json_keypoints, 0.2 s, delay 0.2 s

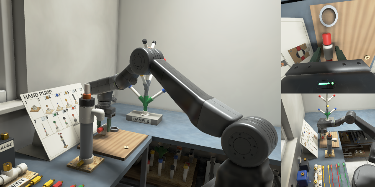R 785 -3 56, 0 0 -100, -90 -43 0, 48. Base. Camera -146 614 476, 72 -67 -20, -67 -74 6
{"arm": {"points": [785.0, -3.5, 175.6, 815.3, 11.5, 55.6, 754.4, -17.8, 55.6]}, "base": [0.0, 0.0, 0.000]}

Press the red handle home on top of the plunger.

{"arm": {"points": [785.0, -3.3, 179.8, 794.4, 1.4, 59.8, 775.1, -7.9, 59.8]}, "base": [-0.1, 0.0, 0.000]}
